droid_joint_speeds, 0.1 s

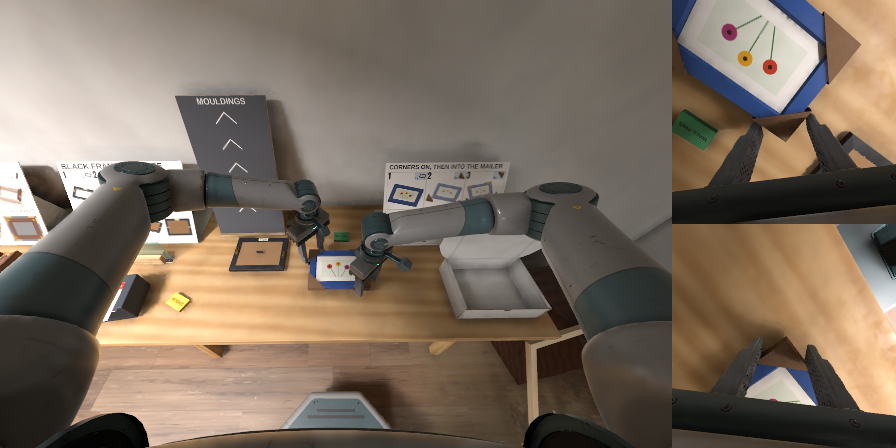R joints 75 29 -104 115 68 -76 -135, 479 -95 45, 0 0 -100, -71 70 0, 61. L joints 80 22 -106 92 79 -70 -61, 597 81 44, 0 0 -100, -71 70 0, 61. Torso joints 850. Base. Head 0 48. Camera 136 0 713, 67 0 -75, 0 -100 0

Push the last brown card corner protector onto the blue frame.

[0.00, -0.05, 0.01, -0.05, 0.02, 0.00, -0.01, 0.53, 0.00, -0.02, 0.00, 0.01, 0.00, -0.01, 0.04, 0.55, 0.000, 0.000, 0.000, 0.00, 0.00, 0.00]
